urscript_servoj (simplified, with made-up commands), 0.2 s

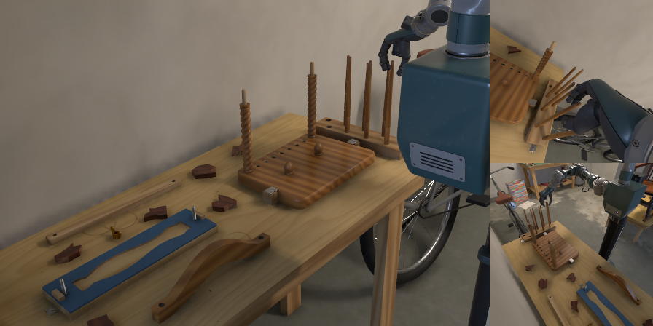R joints 71 107 -63 128 73 -58 40, 412 -403 1066, 10 -2 -99, 98 -18 10, 31, tips 15 24 125, 23 70 125, 6 70 126, -10 40 66, -21 39 60. Torso joints 696. Base. Camera -337 947 1558, 63 -63 -46, -72 -69 -5
servoj([1.2330, 1.8725, -1.1064, 2.2420, 1.2751, -1.0072, 0.7016])
rq_move(172)
set_thumb([0.015, 0.024, 0.125])
set_index([0.023, 0.070, 0.125])
set_middle([0.006, 0.070, 0.126])
set_ring([-0.010, 0.040, 0.066])
set_little([-0.021, 0.039, 0.060])
set_torso([0.696])
set_base([0.000, 0.000, 0.0000])

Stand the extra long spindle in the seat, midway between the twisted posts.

servoj([1.2321, 1.8684, -1.1049, 2.2381, 1.2736, -1.0089, 0.7013])
rq_move(173)
set_thumb([0.015, 0.023, 0.125])
set_ring([-0.010, 0.041, 0.066])
set_base([0.000, 0.000, -0.0004])
